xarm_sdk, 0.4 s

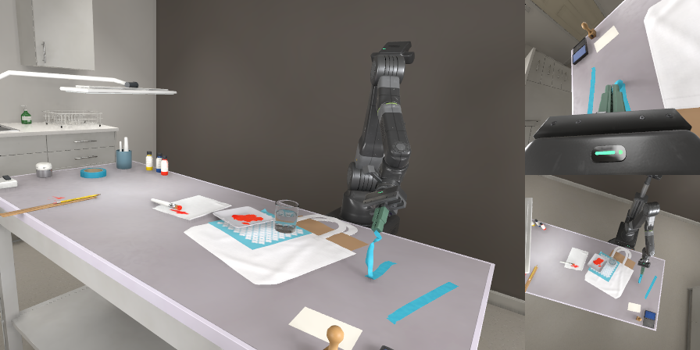R 543 227 114, 81 15 -57, -18 -86 -48, 1. Camera 1458 490 450, -79 -57 -23, -59 80 7
arm.set_servo_cartesian([542.6, 226.7, 114.5, -140.1, -42.0, -41.2])
arm.set_gripper_position(11)

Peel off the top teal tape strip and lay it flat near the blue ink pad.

arm.set_servo_cartesian([543.9, 228.5, 115.6, -135.1, -29.6, -55.7])
arm.set_gripper_position(0)
